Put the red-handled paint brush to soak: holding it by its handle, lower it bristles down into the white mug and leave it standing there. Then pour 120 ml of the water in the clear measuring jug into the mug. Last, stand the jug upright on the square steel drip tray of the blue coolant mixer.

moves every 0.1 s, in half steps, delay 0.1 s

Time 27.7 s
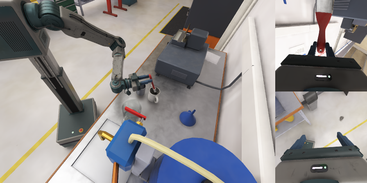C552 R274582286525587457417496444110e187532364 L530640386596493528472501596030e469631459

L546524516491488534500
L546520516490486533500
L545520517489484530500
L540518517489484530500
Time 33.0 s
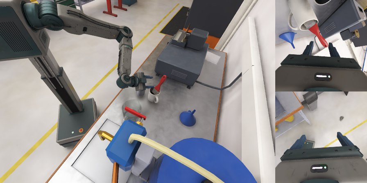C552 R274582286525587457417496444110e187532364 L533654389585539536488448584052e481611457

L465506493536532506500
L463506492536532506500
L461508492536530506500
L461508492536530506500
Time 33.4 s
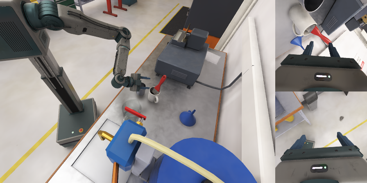C552 R274582286525587457417496444110e187532364 L527655388589535528505431572052e479614460

L459510491536530506500
L460510489536532503500
L459512488536530503500
L459512488537530501500
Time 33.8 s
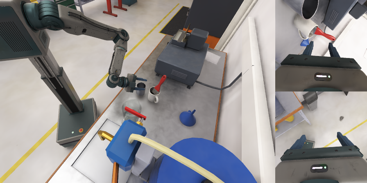C552 R273582286525587457417496444110e187532364 L521657386592533520517419556052e475619463

L456512488537530501500
L456512488537530501500
L456514485538530500500
L456514485538530497500
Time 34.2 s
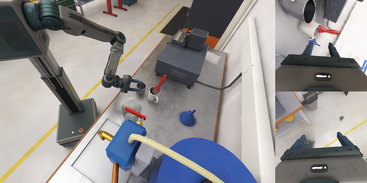C552 R273582286525587457417496444110e187532364 L514659383594531511526409534052e469625466

L454516484538530497500
L454514487538528494503
L454514487538528494500
L454514487539528493509
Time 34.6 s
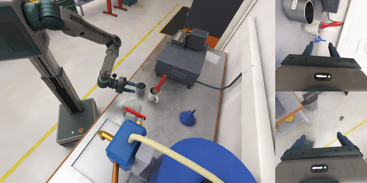C552 R273582286525587457417496444110e187532364 L506662380596528500528404504052e460634469

L456512485537526491500
L456512485539526490508
L457512487539524490500
L458512485540524488507
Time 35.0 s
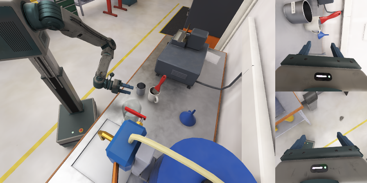C552 R273582286525587457417496444110e187532364 L498665377597524491522405479069e449642472

L461512485540522488500
L464512484538522487507
L466514486540522488500
R500498503 L467514484540522488508
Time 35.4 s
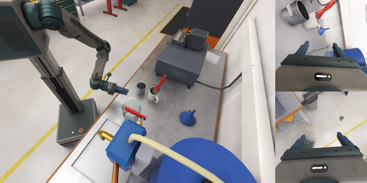C552 R273582286525587457417496444110e187532364 L493667375597521485513410458084e437649473

L468516482540520488500
L471516482540520488507
L475518480540520488500
L478518480540520491508
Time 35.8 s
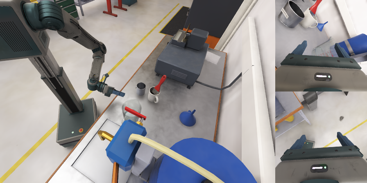C552 R273582286525587457417496444110e187532364 L487670371596519477499424435099e428653474

L482520478540518491500
L483522476540518491504
L488524473540518491500
L489526471542520492500
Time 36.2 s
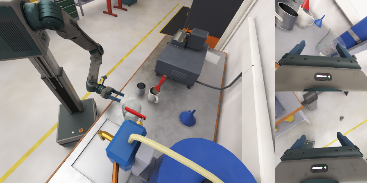C552 R273582286525587457417496444110e187532364 L484673368594520472489440421110e422656473

L495528471541520494500
L496528469542520495500
L502528466542520495500
L504530465542520495500
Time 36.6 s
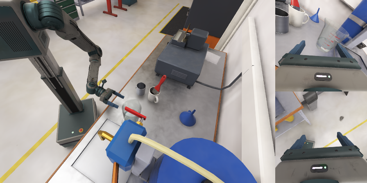C552 R273582286525587457417496444110e187532364 L482679362591524466476464410110e420658470

L508530463539522495500
L510530465539522495500
L510526465535520497500
L511522470531518496500
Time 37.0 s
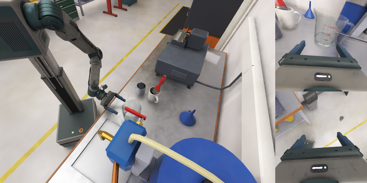C552 R273582286525587457417496444110e187532364 L483684355588530462464487408110e421660466

L507514478522514497500
L506508487514510498500
L502504494507504501500
hold
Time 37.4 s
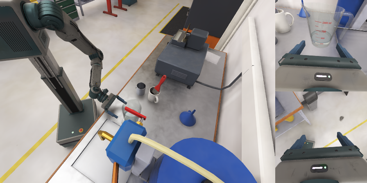C552 R273582286525587457417496444110e187532364 L485687351585534459457500410110e423661463

hold
L500498503
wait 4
L502498504
hold
hold
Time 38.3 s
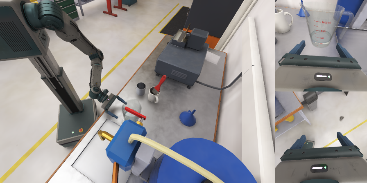C552 R273582286525587457417496444110e187532364 L485687351585534460457500410110e423661462

hold
L506502499
L512504497500502500500
L526508490500504500500
L538512484
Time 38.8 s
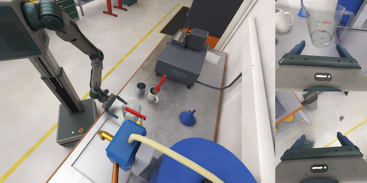C552 R273582286525587457417496444110e187532364 L486687351585534459457500410110e424661462

L548516482500504500500
L552518480
L550518478
L547516479
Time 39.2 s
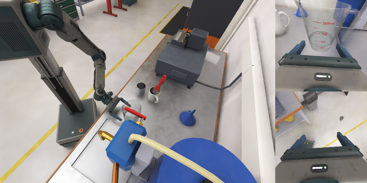C552 R273582286525587457417496444110e187532364 L493690348584534458455500411110e429660459

L543516481
L540514481
L531510486
L522506492
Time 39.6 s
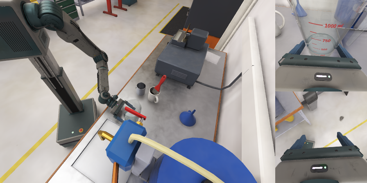C552 R273582286525587457417496444110e187532364 L500693344584534457455500411110e434660455

L512504497
L506500499
hold
L499498502500500500460
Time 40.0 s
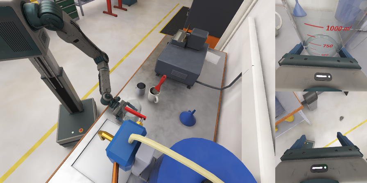C552 R273582286525587457417496444110e187532364 L503694343584534457455500411110e435661453

L499498502500500500460
L499498502500500500460
hold
hold
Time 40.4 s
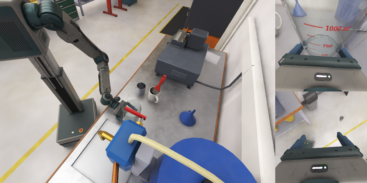C552 R273582286525587457417496444110e187532364 L503694343584534458455500411110e435661453

L500498503500500500490
L500498503500500500490
L500498503500500500490
hold
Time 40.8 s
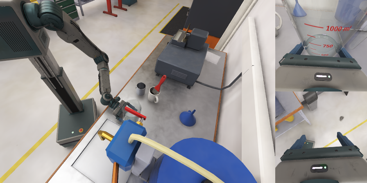C552 R273582286525587457417496444110e187532364 L503694343584534458455500411108e435661453

hold
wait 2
L500496503
L500492503
L502482501
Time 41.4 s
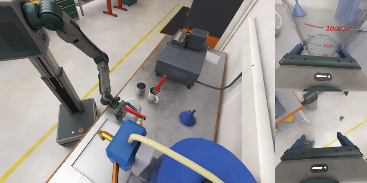C552 R273582286525587457417496444110e187532364 L503694343584534457455500411108e435661453

L503472502497500500500
L509460505494498501500
L518452509493498502500
L533448513488496503500
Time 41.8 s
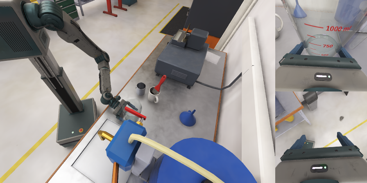C552 R274582286525587457417496444110e187532364 L504691343584534457455499411108e437659454

L546448519482494506500
L564454525477490510500
L577458528473488512500
L583462530470486512500
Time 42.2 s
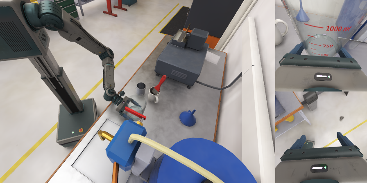C552 R273582286525587457417496444110e187532364 L511683345584534457458490410108e448652457

L582466529467486512500
L568470523466488511500
L555476518466490511500
L535480510466494511500
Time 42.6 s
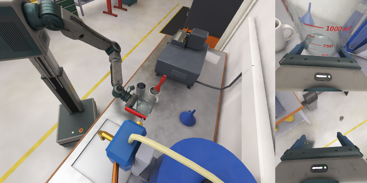C552 R274582286525587457417496444110e187532364 L525678350585532458466470411108e460640460

L522484505467496512500
L509488502469498511500
L500490500469498511500
L497492500473500509500
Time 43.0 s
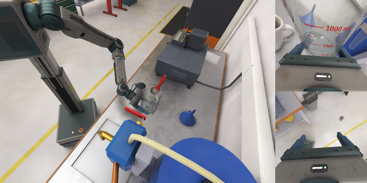C552 R274582286525587457417496444110e187532364 L530676351584530454472451417108e465635461

L496492499474500507500
L497492500479500507500
L497494500483500505500
L499494502489500504500
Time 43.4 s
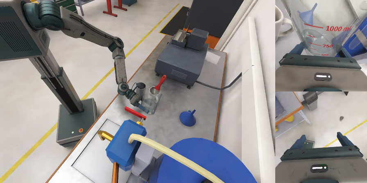C552 R274582286525587457417496444110e187532364 L530676350582527450475437426108e465634462

hold
L498494503497500500500
hold
hold
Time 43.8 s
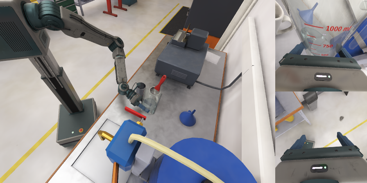C552 R274582286525587457417496444110e187532364 L530676350582526449477433429108e465633462

hold
hold
hold
L497494500
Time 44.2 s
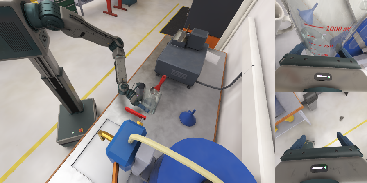C552 R274582286525587457417496444110e187532364 L530675350582526449476433429108e465633462

L494494501
hold
hold
hold
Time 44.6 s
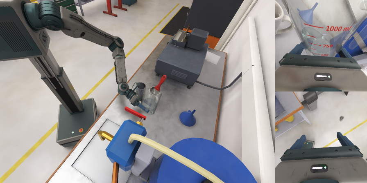C552 R274582286525587457417496444110e187532364 L529675350582526449476433429108e465633462

hold
L499496502498500499500
L499496502497500500500
L500494503495498503500
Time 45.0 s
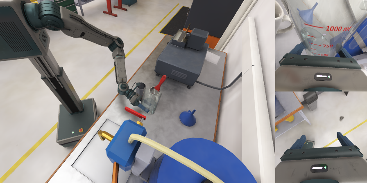C552 R274582286525587457417496444110e187532364 L529675350582526448476433429108e465633462

L500494503491498505500
L499492504488496509500
L499492504484496510500
L498488503481496511500
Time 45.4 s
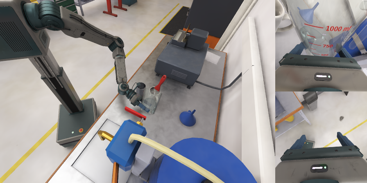C552 R274582286525587457417496444110e187532364 L530675350582526448479429432108e465633462

L499484502480498510500
L497482500479498507500
L499478502478500505500
L499478502479500507500
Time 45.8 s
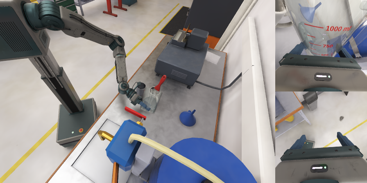C552 R274582286525587457417496444110e187532364 L530674350581525447485421440108e466631463

L498478503481500505500
L498480503483500505500
L498482503485500503500
L499480502488500503500
